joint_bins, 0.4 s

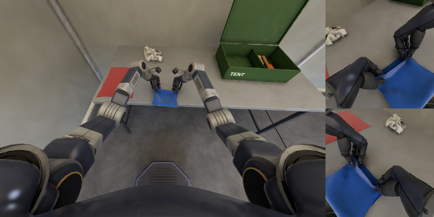R joints 6 53 -25 45 38 -73 2, 639 -83 31, -32 26 -91, 93 26 -25, 0, tips 13 40 126, 22 52 126, 3 52 127, -12 50 121, -28 52 109. L joints -1 59 -23 33 39 -70 -2, 649 34 32, -34 -22 -91, -90 35 26, 0, tips 16 -39 125, 21 -54 126, 3 -52 126, -13 -50 122, -28 -52 110. Torso joints 555. Base. Head 0 57. Camera 105 0 622, 54 0 -84, 0 -100 0

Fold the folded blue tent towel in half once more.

126 133 129 119 129 131 126 19 128 121 127 128 136 127 128 133 128 128 133 128 128 132 128 125 134 129 117 129 132 125 28 127 135 129 128 123 128 128 123 128 128 122 128 129 123 128 128 128 128 128 128 128
